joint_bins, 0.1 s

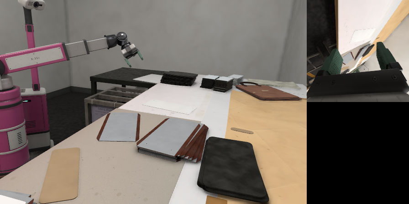R joints -85 103 105 107 -38 -80 -71, 117 784 194, 64 29 -72, 22 82 53, 78. Camera 1484 242 377, -86 43 -29, 44 90 4

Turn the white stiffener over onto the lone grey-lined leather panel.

132 127 130 130 131 130 144 198
